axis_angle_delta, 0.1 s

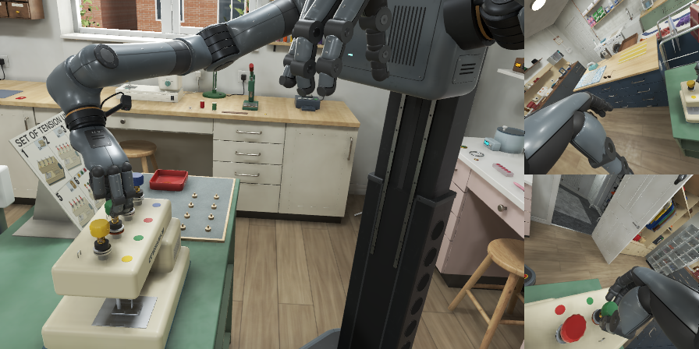R 656 -125 255, 1 1 -100, -2 100 0, 27, tips 17 23 124, 25 67 124, 6 68 125, -13 40 58. L 550 259 541, 0 0 -100, -100 0 0, 96, tips 17 13 122, 29 -106 123, 6 -107 125, -18 -107 121. Camera 858 515 597, -59 -70 -40, -78 62 6

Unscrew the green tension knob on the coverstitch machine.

right position: 0.2 -0.1 0.1; rotation: 0.00 0.00 -1.00 20.5; gripper: 3.4; thumb: 0.0 -0.4 0.0; index: 0.0 0.5 0.1; middle: 0.0 0.5 0.0; ring: 0.0 0.0 0.3
left position: -0.1 -0.1 0.1; rotation: 0.09 -0.60 -0.79 0.1
